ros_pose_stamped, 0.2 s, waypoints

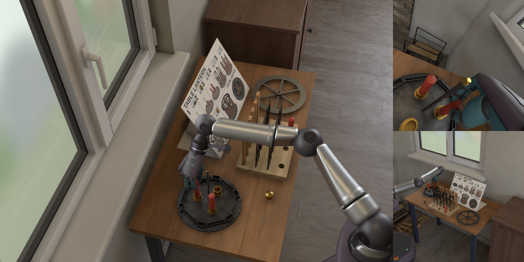R 679 -96 122, -2 0 -100, 30 95 -1, 13, tips 16 31 124, 24 57 126, 6 61 125, -10 43 56, -22 42 51. Base. Camera 315 852 1631, 22 -60 -77, -96 -28 -5
pose: {position: {x: 0.6794, y: -0.0959, z: 0.1216}, orientation: {x: -0.150, y: -0.989, z: 0.003, w: 0.011}}
gripper: {position: 0.0132}
thumb: {thumb_x: 0.0157, thumb_y: 0.0308, thumb_z: 0.1244}
index: {index_x: 0.0243, index_y: 0.0575, index_z: 0.1257}
middle: {middle_x: 0.0059, middle_y: 0.0606, middle_z: 0.1252}
ring: {ring_x: -0.0105, ring_y: 0.0432, ring_z: 0.0557}
little: {little_x: -0.0221, little_y: 0.0420, little_z: 0.0511}
base: {forward: 0.0000, left: 0.0000, turn_left: 0.000}

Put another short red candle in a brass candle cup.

pose: {position: {x: 0.6789, y: -0.0961, z: 0.1170}, orientation: {x: -0.150, y: -0.989, z: 0.003, w: 0.010}}
gripper: {position: 0.0002}
thumb: {thumb_x: 0.0177, thumb_y: 0.0458, thumb_z: 0.1204}
index: {index_x: 0.0221, index_y: 0.0479, index_z: 0.1221}
middle: {middle_x: 0.0056, middle_y: 0.0542, middle_z: 0.1223}
ring: {ring_x: -0.0107, ring_y: 0.0429, ring_z: 0.0555}
little: {little_x: -0.0217, little_y: 0.0419, little_z: 0.0512}
base: {forward: -0.0001, left: 0.0001, turn_left: 0.000}
